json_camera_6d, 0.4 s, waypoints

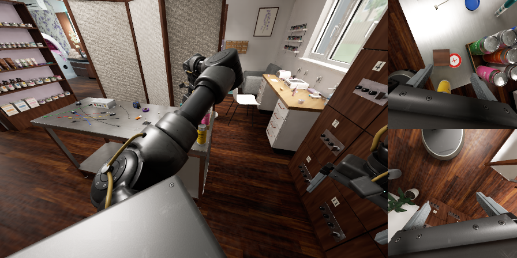R 340 182 295, 0 82 58, -52 -49 70, 110. L -26 -114 801, -20 67 72, 71 -40 57, 91. Camera 572, 0 -82 -58
{"right": {"position": [0.340, 0.182, 0.295], "rotation": [-0.855, 0.299, -0.423, -0.518, -0.493, 0.699], "gripper": 0.110}, "left": {"position": [-0.026, -0.114, 0.801], "rotation": [-0.672, -0.623, 0.399, 0.713, -0.402, 0.574], "gripper": 0.091}}

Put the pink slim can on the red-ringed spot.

{"right": {"position": [0.340, 0.183, 0.295], "rotation": [-0.855, 0.299, -0.423, -0.518, -0.493, 0.699], "gripper": 0.110}, "left": {"position": [0.025, -0.140, 0.846], "rotation": [-0.357, -0.789, 0.500, 0.925, -0.223, 0.309], "gripper": 0.087}}
